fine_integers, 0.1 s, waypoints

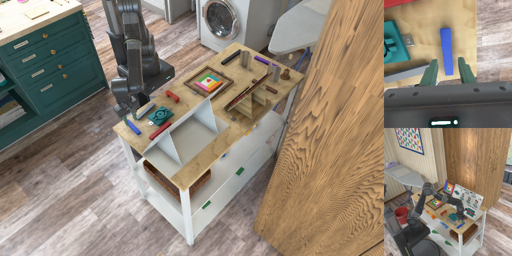R 404 -403 903, 0 0 -100, -9 -100 0, 38. Base. Camera 1271 -834 1949, -45 44 -78, 73 68 -4
40390,-40285,90253,31375,-1473,-26,3752,0,0,0

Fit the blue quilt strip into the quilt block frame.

40373,-40414,90221,31378,-1476,-24,3752,2,28,0
